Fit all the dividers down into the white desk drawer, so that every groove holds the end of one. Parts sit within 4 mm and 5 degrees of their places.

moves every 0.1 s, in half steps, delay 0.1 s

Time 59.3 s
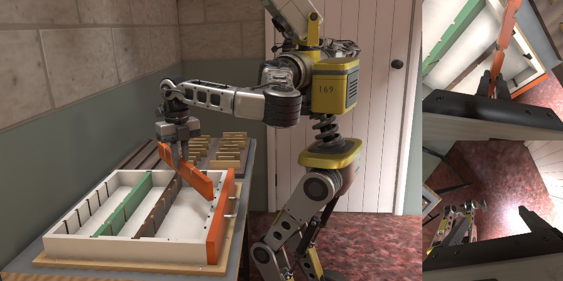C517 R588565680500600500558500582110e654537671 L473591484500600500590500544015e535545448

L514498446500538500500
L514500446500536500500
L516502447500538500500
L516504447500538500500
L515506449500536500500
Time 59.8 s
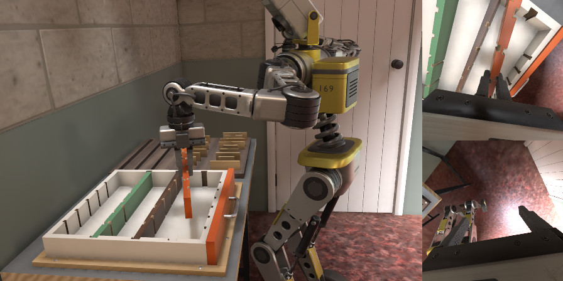C517 R588565680500600500558500582110e654537671 L478591467500600500600500505015e545546448

L513508459498532499500e522506501
L510510469498524499500
L505506482499512502500
hold
L499498502500500500500
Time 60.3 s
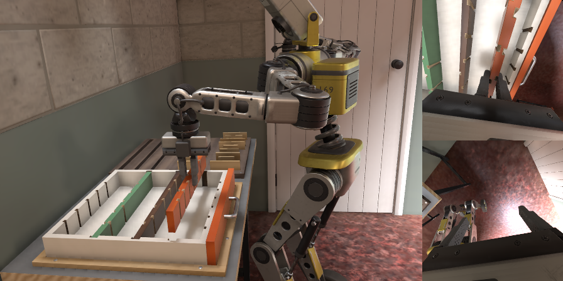C517 R588565680500600500558500582110e654538671 L480593459500600500599500484015e551547448

L499498502
L500500500
L500510500
L500522500
L500526500
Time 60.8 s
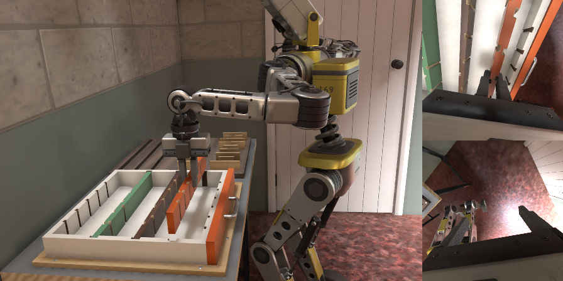C517 R588565680500600500558500582110e654537671 L480594459500600500599500484015e551547448

L500524500
L500530500
L500540500
L500544500e499512502
L501542503e499512502
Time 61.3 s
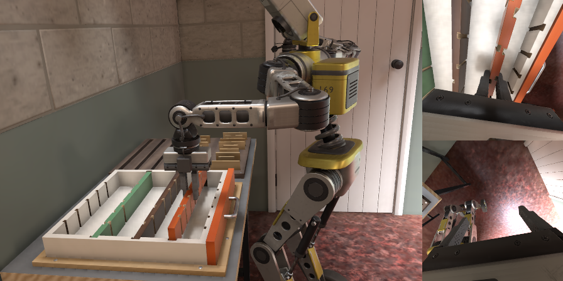C517 R588565680500600500558500582110e654537671 L480603459500600500599500484015e551548449

L502532501e499510502
L500520500
hold
L500502500
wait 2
L500502500500500500518
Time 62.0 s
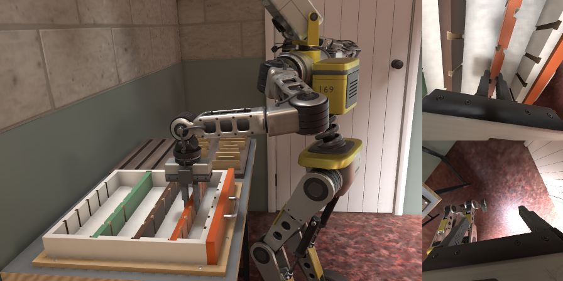C517 R588565680500600500558500582110e654537671 L480611459500600500599500484015e551550449

hold
hold
hold
L500494500
L500486500
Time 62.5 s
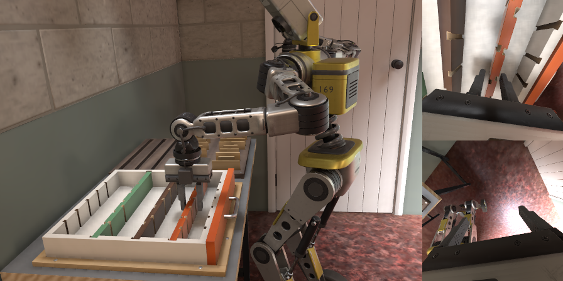C517 R588565680500600500558500582110e654537671 L480611459500600500599500484033e551550449

L500476500
L500464500
L499456513501494498493
L497454537503482499500
L495462562504470500500e482504499
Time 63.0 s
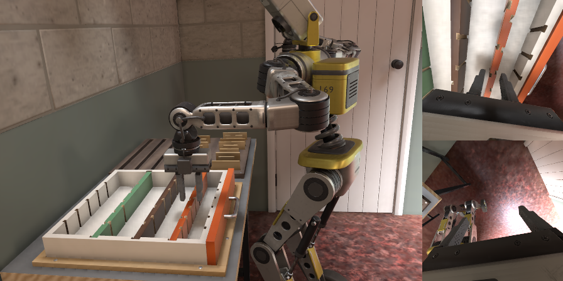C517 R588565680500600500558500582110e654537671 L480603460500600500599500486026e551548449

L494480581504464500500e475512500
L491492591506464501500
L490498593506464501500
L491500594507462499500
L491500594506462501500e451504502
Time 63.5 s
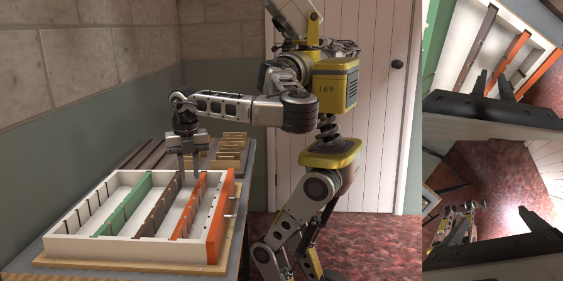C517 R588565680500600500558500582110e654537671 L478598479499600504599500514026e544549448

L492502592506462501500e447506505
L491500591505462503500
L490500593505462503500
L492500592505462503500
L495500591505462503500
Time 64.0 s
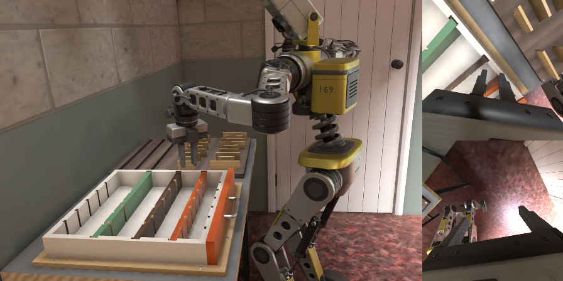C517 R588565680500600500558500582110e654537671 L476598507495600508586501550026e528548450

L497500592505462503500
L497500592505462503500
L501500592505462503500
L504498592504462505500
L511498591504462505500
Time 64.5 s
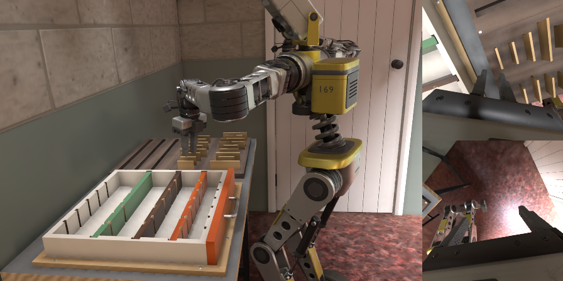C517 R588565680500600500558500582110e654537671 L475598530489599509566500575026e504541459

L517502589504462505500
L518504588504462505500e419466592
L517510585503464504500e424470604
L512518582502464505500e433482607
L510526568503468504500
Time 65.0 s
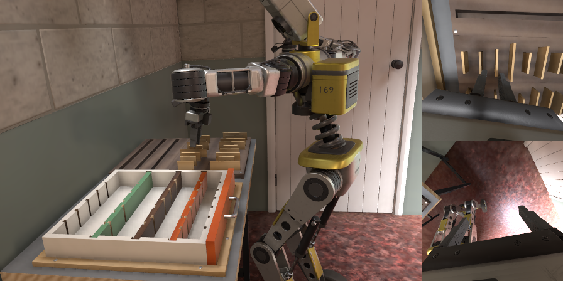C517 R588565680500600500558500582110e654537671 L479599556481598506534501594026e481534482

L504522546503478504500
L500512525503488504500
L499504511
hold
hold
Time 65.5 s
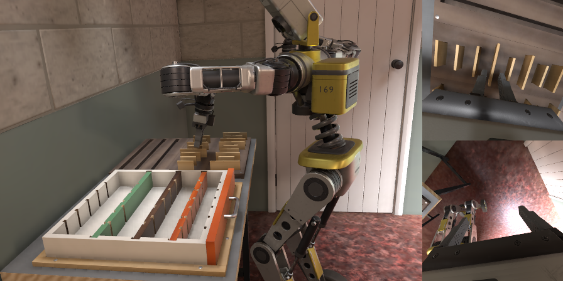C517 R588565680500600500558500582110e654537671 L480603568477597503516500599026e473533498

hold
L501514498
L501528498
L498534499
L500530500
L501522498
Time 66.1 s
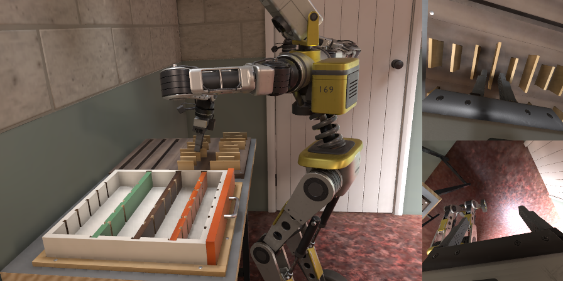C517 R588565680500600500558500582110e654537671 L480607568477597504517500599026e473536499

L500512500
hold
hold
L500500500500500500474
hold
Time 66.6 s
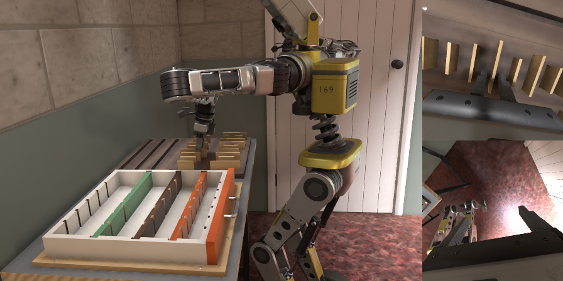C517 R588565680500600500558500582110e654537671 L480611567478597504517500599026e473537499

hold
hold
hold
L500490500
L500478500
L500462500
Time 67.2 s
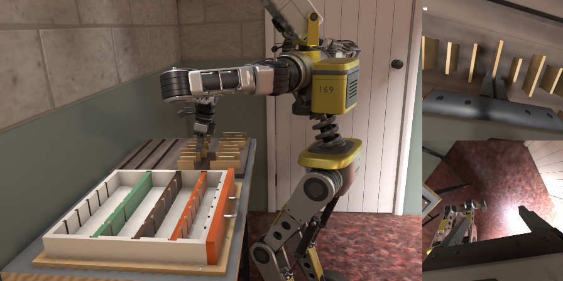C517 R588565680500600500558500582110e654537671 L480611567478597504517500599005e473537499

L499448497e505472487
L493436484
L485432466
L476446441
L466464421
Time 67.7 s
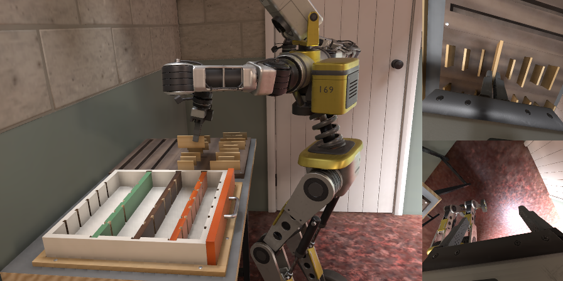C517 R588565680500600500558500582110e654537671 L479596564478597504517500599005e476531492

L461484410
L460496407
L457500405
L457500405
L458500403
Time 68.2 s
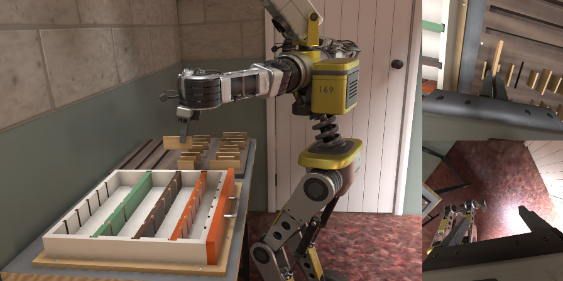C517 R588565680500600500558500582110e654537671 L468591540478597504517500599005e494538467

L458500403
L460500404e565528465
L459500406e556528474
L457500405e547520481
L458500403e540516486
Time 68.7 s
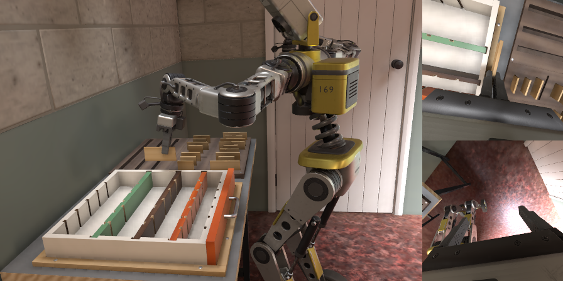C517 R588565680500600500558500582110e654537671 L457591514478597504517499599005e513545455

L457500405
L459500406
L459500406
L458500403e508506498
L458500403e499508502
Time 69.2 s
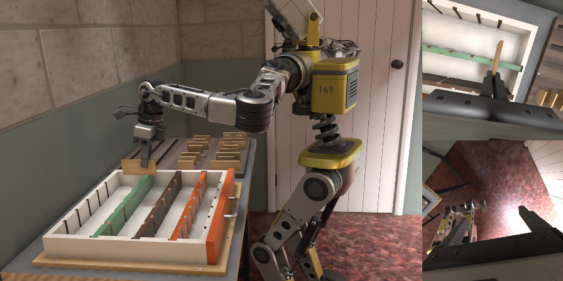C517 R588565680500600500558500582110e654537671 L446591490478597504517499599005e520548452

L459500406
L457500405
L457500405
L457498405
L456498407
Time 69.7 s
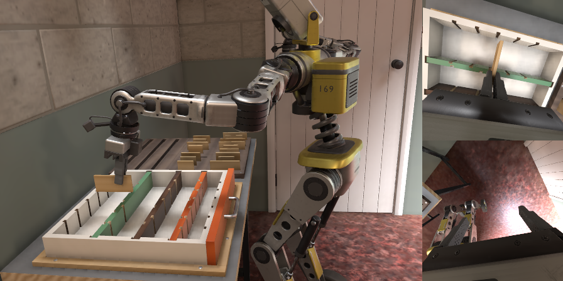C517 R588565680500600500558500582110e654537671 L435591464478597504517499599005e517547453

L460502411
L464504420
L471506441
L481508464
L490504485
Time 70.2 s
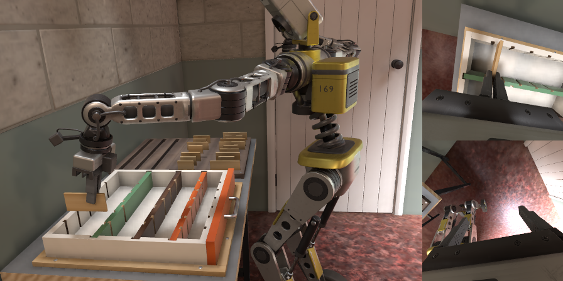C517 R588565680500600500558500582110e654537671 L424592439478597505517499599005e505542459

hold
hold
L500500500
hold
L500508500
L500518500
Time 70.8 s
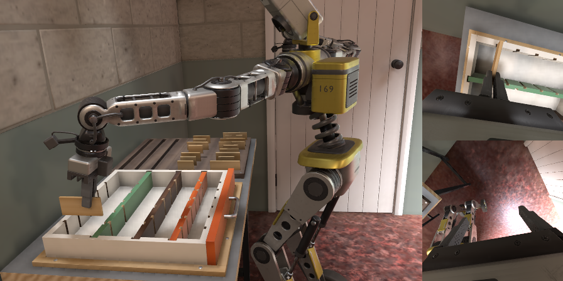C517 R588565680500600500558500582110e654537671 L423593437478597504517500599005e503541460

L499524502501500503500
L500526500
L500530500
L500536500
L500542500
